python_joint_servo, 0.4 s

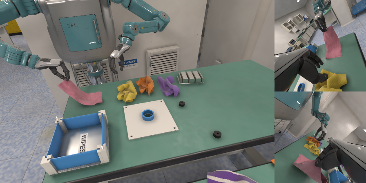R joints 82 53 -108 111 -46 23 107, 380 -85 149, 2 35 -94, 5 93 35, 0, tips 14 38 124, 18 50 125, 3 46 125. L joints 13 59 -34 136 47 -56 7, 344 174 133, 6 -6 -100, -65 75 -8, 32, tips 15 -23 124, 21 -70 125, 4 -70 125. Torso joints 366. Base. Camera 1102 175 503, -81 10 -57, 18 98 -8
right.servo_j([1.439, 0.922, -1.892, 1.931, -0.811, 0.404, 1.866])
right.gripper.move(0.000)
right.move_thumb(0.014, 0.038, 0.124)
right.move_index(0.018, 0.050, 0.125)
right.move_middle(0.003, 0.046, 0.125)
left.servo_j([0.228, 1.023, -0.586, 2.373, 0.819, -0.975, 0.124])
left.gripper.move(0.032)
left.move_thumb(0.015, -0.023, 0.124)
left.move_index(0.021, -0.070, 0.125)
left.move_middle(0.004, -0.070, 0.125)
torso.move(0.366)
base.move(0.000, 0.000, 0.000)

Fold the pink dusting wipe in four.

right.servo_j([1.877, 0.806, -2.174, 2.050, -0.977, 0.374, 2.309])
right.move_thumb(0.017, 0.057, 0.118)
right.move_index(0.019, 0.035, 0.120)
right.move_middle(0.004, 0.041, 0.122)
left.gripper.move(0.031)
